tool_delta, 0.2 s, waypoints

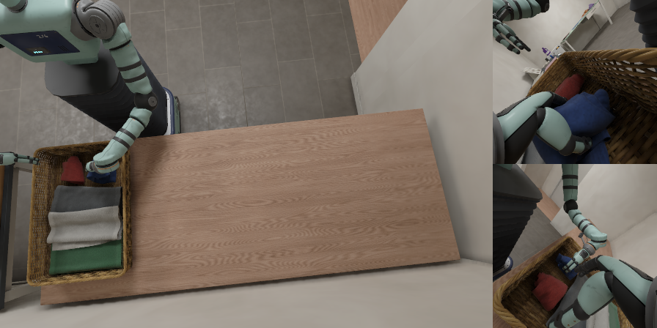R -858 986 207, 4 100 0, 100 -4 8, 81, tips 12 -9 103, 18 86 105, 3 88 105. L -652 1145 209, -9 100 -1, 99 9 8, 39, tips 12 -13 104, 18 -65 105, 4 -65 105. Base. Camera 1186, -1 98 20, 100 1 0

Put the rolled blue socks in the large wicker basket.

R500500500t500500500i500501499m500500500 L500506498495501500509t500504500i500496500m500496500 B500500500
